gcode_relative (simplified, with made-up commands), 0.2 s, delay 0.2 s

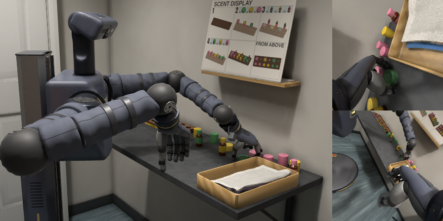R 304 -323 973, 0 0 -100, 39 92 0, 62, tips 15 9 125, 21 85 125, 4 85 126, -13 86 122, -27 88 109. L 645 76 823, 2 33 -94, -100 5 0, 64, tips 15 -7 124, 24 -87 126, 6 -87 125, -10 -40 66, -21 -39 60. Base. Camera 217 -1249 1342, 8 97 -24, 100 -8 1

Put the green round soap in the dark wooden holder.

T1 G91 G1 X0.0 Y0.0 Z0.0 A0.0 B0.0 C0.0 S62.3
T2 G91 G1 X0.0 Y0.0 Z0.0 A0.0 B0.0 C0.0 S55.8
T2 M100 (thumb) 0.1 -1.9 -0.5
T2 M100 (index) 0.0 2.4 -0.5
T2 M100 (middle) 0.0 2.1 -0.5
T2 M100 (ring) 0.1 -0.6 -1.4
